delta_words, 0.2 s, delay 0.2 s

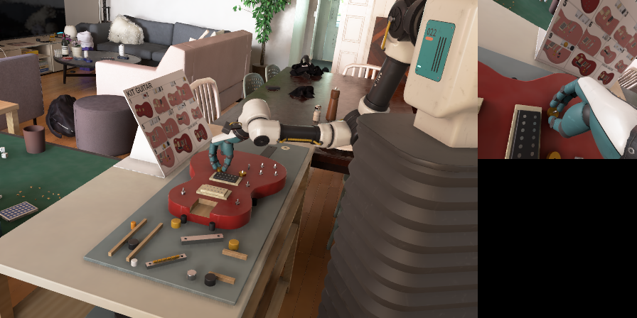R -10 536 1170, -1 100 -1, -76 0 65, 14, tips 14 33 124, 24 62 125, 7 61 125, -10 43 56, -22 42 51. Base. Camera 604, 3 40 92, 100 -9 0

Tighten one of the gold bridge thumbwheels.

R left 1 near 1 cw 53 tipright 1 close 13t502514495i498491497m499492497r500500500l500500500 B500500500
